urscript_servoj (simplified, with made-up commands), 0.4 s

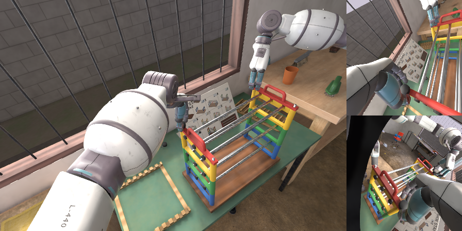R joints 91 48 -69 90 113 -92 -72, 662 -208 415, 5 -7 -100, -44 90 -8, 35, tips 21 31 153, 34 85 154, 10 86 155. L joints 113 60 -99 110 89 -57 12, 660 214 416, -8 6 -100, -76 64 10, 34, tips 21 -31 153, 34 -85 155, 9 -85 154. Torso joints 543. Base. Camera 211 444 918, 68 -30 -67, -51 -85 -13
right: servoj([1.5925, 0.8296, -1.2103, 1.5773, 1.9729, -1.6054, -1.2510])
right: rq_move(181)
right: set_thumb([0.021, 0.031, 0.153])
right: set_index([0.034, 0.085, 0.154])
right: set_middle([0.010, 0.086, 0.155])
left: servoj([1.9785, 1.0428, -1.7324, 1.9275, 1.5566, -0.9991, 0.2041])
left: rq_move(182)
left: set_thumb([0.021, -0.031, 0.153])
left: set_index([0.034, -0.085, 0.155])
left: set_middle([0.009, -0.085, 0.154])
set_torso([0.543])
set_base([0.000, 0.000, 0.0000])

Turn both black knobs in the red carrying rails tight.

right: servoj([1.5987, 0.7793, -1.2114, 1.5242, 1.9877, -1.7305, -1.4294])
right: rq_move(199)
right: set_thumb([0.021, 0.032, 0.153])
right: set_index([0.034, 0.078, 0.155])
right: set_middle([0.009, 0.077, 0.155])
left: servoj([1.9921, 1.0457, -1.7458, 1.9825, 1.3965, -1.0276, 0.5084])
left: rq_move(207)
left: set_thumb([0.021, -0.034, 0.153])
left: set_index([0.034, -0.076, 0.155])
left: set_middle([0.009, -0.078, 0.154])
